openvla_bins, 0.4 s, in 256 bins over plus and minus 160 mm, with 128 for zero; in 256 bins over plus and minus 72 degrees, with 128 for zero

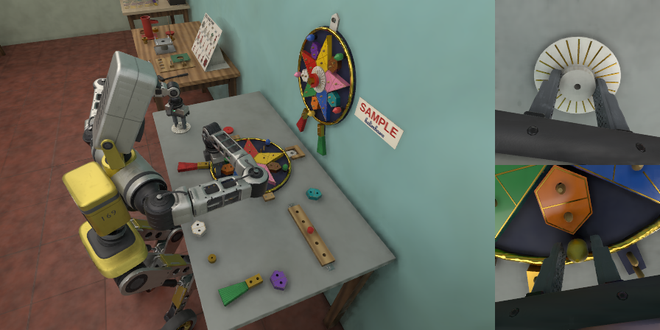R -133 21 1221, 1 71 70, 36 65 -67, 31. L -351 -207 1472, 0 71 70, -91 -29 29, 39. Base. Camera 900, 0 -71 -70

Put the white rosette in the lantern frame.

128 116 116 128 128 128 84 128 115 115 128 128 128 67 128 128 128
